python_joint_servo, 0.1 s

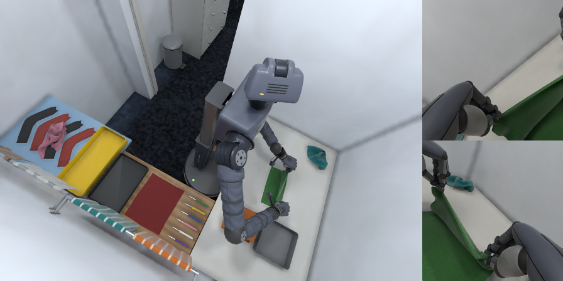R joints 48 44 -94 84 39 -5 37, 506 -130 876, 5 29 -95, 79 58 22, 0, tips 16 40 125, 23 53 126, 4 49 126, -12 47 122, -27 49 109. L joints -9 13 -32 102 -39 -40 54, 471 100 896, 40 -1 -92, -91 2 -40, 0, tips 14 -47 122, 22 -49 125, 3 -47 126, -12 -47 122, -28 -49 109. Torso joints 890. Base. Camera 48 -497 2085, -10 38 -92, 85 51 12
right.servo_j([0.834, 0.775, -1.642, 1.473, 0.676, -0.089, 0.641])
right.gripper.move(0.000)
right.move_thumb(0.016, 0.040, 0.125)
right.move_index(0.023, 0.053, 0.126)
right.move_middle(0.004, 0.049, 0.126)
right.move_ring(-0.012, 0.047, 0.122)
right.move_little(-0.027, 0.049, 0.109)
left.servo_j([-0.153, 0.219, -0.550, 1.772, -0.682, -0.699, 0.945])
left.gripper.move(0.000)
left.move_thumb(0.014, -0.047, 0.122)
left.move_index(0.022, -0.049, 0.125)
left.move_middle(0.003, -0.047, 0.126)
left.move_ring(-0.012, -0.047, 0.122)
left.move_little(-0.028, -0.049, 0.109)
torso.move(0.890)
base.move(0.000, 0.000, 0.000)

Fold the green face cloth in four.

right.servo_j([0.841, 0.770, -1.691, 1.460, 0.655, -0.055, 0.610])
right.move_thumb(0.022, 0.085, 0.096)
right.move_index(0.017, 0.024, 0.111)
right.move_middle(0.005, 0.033, 0.118)
left.servo_j([-0.201, 0.206, -0.562, 1.728, -0.880, -0.653, 1.123])
left.move_thumb(0.022, -0.084, 0.096)
left.move_index(0.018, -0.023, 0.111)
left.move_middle(0.006, -0.034, 0.117)
left.move_ring(-0.012, -0.048, 0.122)
